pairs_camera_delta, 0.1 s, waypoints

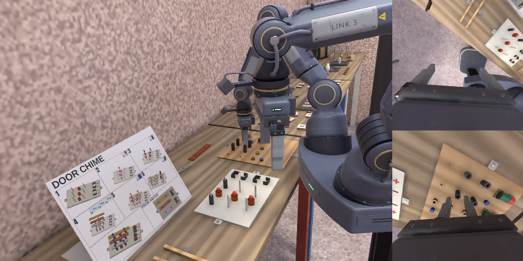R 220 43 1405, 9 92 37, 1 -38 93, 30. L 153 40 641, 9 92 38, 2 -38 92, 110. Base. Camera 651, -9 -92 -38

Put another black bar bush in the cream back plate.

R: position x=+2 y=+26 z=+11 rotation rx=+0.2 ry=+0.3 rz=+0.3 | L: position x=+0 y=+1 z=+0 | base forward=+0 left=+0 turn_left=+0.1
